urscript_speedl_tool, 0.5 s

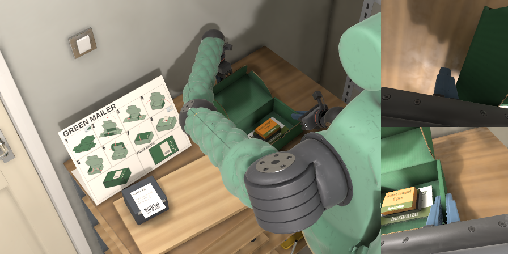R 303 1451 1299, -54 56 63, 76 0 65, 9. L 28 1417 1439, 12 98 -15, 64 -20 -74, 0. Base. Camera 1515, -5 75 66, 100 7 0

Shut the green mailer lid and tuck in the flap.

speedl(in_tool([0.000, 0.000, 0.000, 0.00, 0.00, 0.00]), a=5) # right
rq_move(239) # right
speedl(in_tool([0.002, 0.064, -0.058, -0.10, 0.00, 0.00]), a=5) # left
rq_move(255) # left
set_base([0.000, 0.000, 0.000])
